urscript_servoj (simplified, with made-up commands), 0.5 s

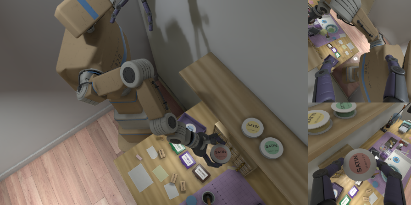R joints 127 -1 125 93 45 -11 -81, 557 -517 549, 70 -17 -69, -24 -97 0, 70, tips 0 -46 146, 0 40 146. L joints 146 5 -90 66 -36 76 -137, 237 -87 863, -30 -64 -71, -94 6 34, 126, tips 0 75 146, 0 -74 147. Torso joints 724. Camera 446 -732 1518, -16 42 -89, 99 3 -16
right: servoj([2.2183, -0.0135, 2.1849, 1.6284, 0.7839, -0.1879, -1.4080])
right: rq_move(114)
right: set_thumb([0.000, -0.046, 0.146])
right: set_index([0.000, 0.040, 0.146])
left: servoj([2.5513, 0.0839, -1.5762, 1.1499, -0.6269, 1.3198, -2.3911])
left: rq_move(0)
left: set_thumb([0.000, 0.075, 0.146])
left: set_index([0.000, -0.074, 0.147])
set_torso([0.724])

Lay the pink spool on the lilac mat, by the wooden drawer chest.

right: servoj([1.9026, 0.0293, 2.1914, 1.2926, 0.5585, -0.2131, -0.9921])
right: rq_move(144)
right: set_thumb([0.000, -0.042, 0.146])
right: set_index([0.000, 0.036, 0.146])
left: servoj([2.5540, 0.0841, -1.5740, 1.1495, -0.6283, 1.3214, -2.3893])
